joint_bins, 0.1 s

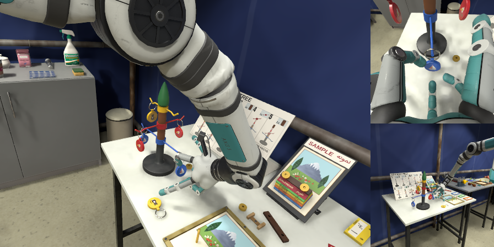R joints 11 93 51 61 68 4, 670 94 837, 0 82 -57, 56 -47 -68, 49, tips 0 -32 133, 105 -34 135, 19 27 134, -19 27 134, -104 -34 136. Torso joints 879. Base. Camera 268 -303 1291, 61 65 -45, 76 -64 11

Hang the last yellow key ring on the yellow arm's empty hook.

129 116 140 117 123 131 80 128 128 128 128 128 128 128 128 128 128 128 128 127 128 127 128 128 128 128
